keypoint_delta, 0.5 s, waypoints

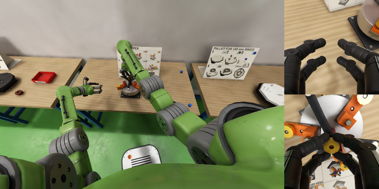R -103 564 548, 0 100 0, -91 0 42, 4, tips 19 -10 147, 18 10 146, -18 11 146, -18 -10 146. L -348 602 475, 33 64 69, 90 0 -43, 19, tips 18 18 147, 18 -18 147, -18 -18 147, -18 18 146. Base. Camera 743, 0 83 56, 100 0 0

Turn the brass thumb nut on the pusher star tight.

R500500500479500489521500508t500500499i500499499m500499499r500500500 L500500500504500499496500502i500500500m500500500r500500500 B500499500
